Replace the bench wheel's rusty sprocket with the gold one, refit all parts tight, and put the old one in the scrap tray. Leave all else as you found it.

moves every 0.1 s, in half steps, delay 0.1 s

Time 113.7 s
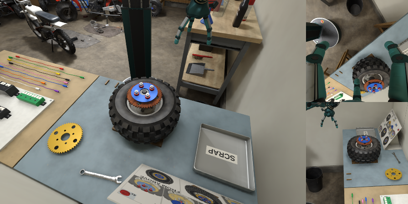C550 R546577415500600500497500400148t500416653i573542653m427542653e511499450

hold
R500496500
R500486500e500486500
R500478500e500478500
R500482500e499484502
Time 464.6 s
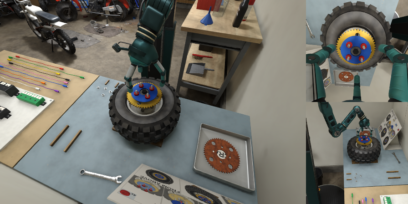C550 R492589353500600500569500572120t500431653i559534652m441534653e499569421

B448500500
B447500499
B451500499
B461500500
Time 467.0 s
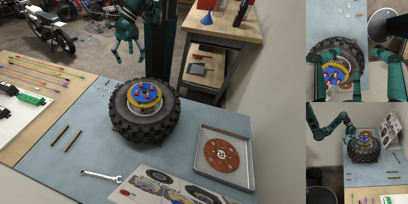C550 R472589392501600499585500553081t500447653i539523652m459524653e499569454

R401500521502526501500t500512500i490494500m511494500
R402500519502524501500t500512500i490494500m511494500
R402502519502526501500t500513500i490494500m511494500
R404508520499528502500t500513500i490494500m511494500
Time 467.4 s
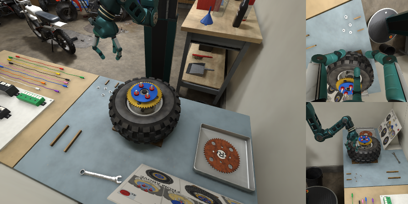C550 R450589397501600500593499536053t500460653i527516653m472516653e492568451

R407514520499530502500t500513500i495497500m505497500
R416526518502532501500
R426540513500528503500t500505498i493496497m507496497
R436560511500516503500t500503500i498499500m502499500
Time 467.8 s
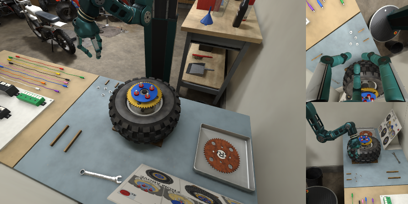C550 R430593401501600500599499513030t500476653i519511653m480511653e484565449

R446578511t500504499i497498499m504498499
R464590509t500508497i492495496m508495496
R479596506t500501500i500500501m501500500
R492600501499500502500i504502502m497502502
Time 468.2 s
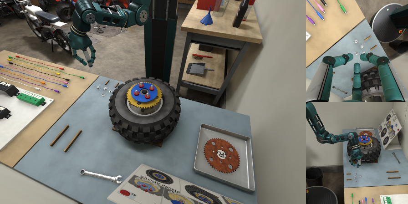C550 R417609404501600501600499506017t500481651i514508651m486508651e480565450

R500600500
R503592500
R503580500
R501556498
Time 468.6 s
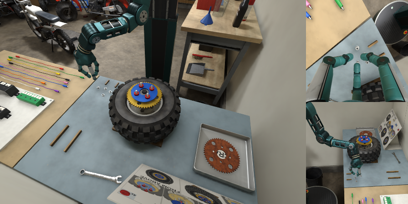C550 R416630404501600500600499506023t500480652i517510652m483510653e480565450

R501532498
R501514498
R501506498
R502504501
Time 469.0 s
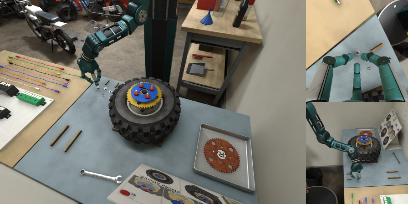C550 R416639404500600500600500506023t500480652i517510653m483510653e479564449

hold
hold
hold
hold
R500512500500494500500
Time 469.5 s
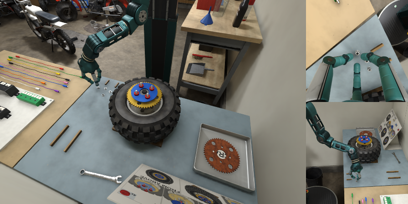C550 R416639404500600500600500506023t500480652i517510653m483510653e480564449

R502526501500488500500
R502534501500486500500
R502534501500486500500
R502528501500490500500
